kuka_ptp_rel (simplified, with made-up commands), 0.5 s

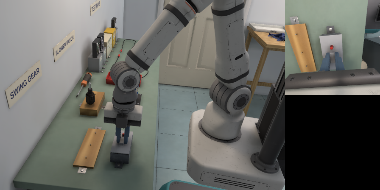R joints -34 14 126 0 40 -63, 396 224 56, 0 1 -100, -99 -11 0, 13. Torso joints 391. Camera 254 823 589, 13 -85 -51, -98 -19 7

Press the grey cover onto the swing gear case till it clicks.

PTP_REL {A1 0.01, A2 1.47, A3 0.32, A4 0.01, A5 -1.69, A6 -0.02}
GRIP(0.3)
